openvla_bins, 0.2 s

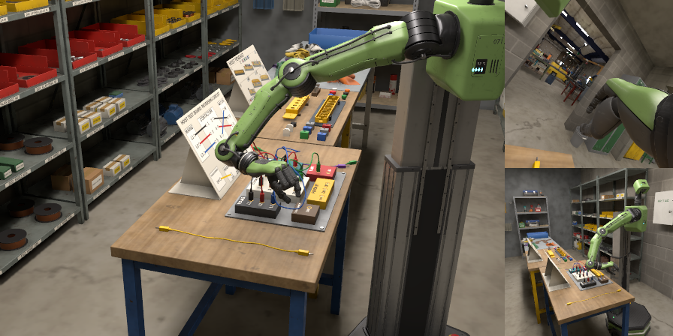R 107 76 1580, 51 86 -7, 61 -42 -67, 13, tips 15 27 124, 15 67 125, 6 44 74, -10 40 66. Base. Camera 1676, 1 -92 -40

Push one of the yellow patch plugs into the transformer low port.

127 140 133 128 126 125 35 128 128 128 128 128 128 128 128 128 128 128 128 128 128 128
